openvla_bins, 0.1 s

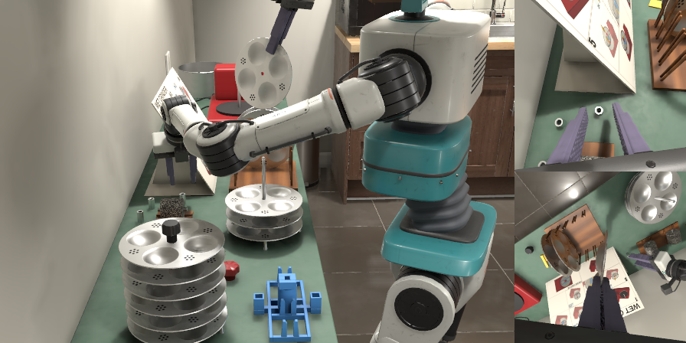R 39 -312 1562, -36 83 43, -60 15 -79, 2. L -194 17 1596, -5 60 80, 98 -12 15, 42. Base. Camera 1495, -2 -93 -38

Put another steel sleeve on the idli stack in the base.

128 128 128 128 128 128 0 127 132 131 128 127 129 84 128 128 128
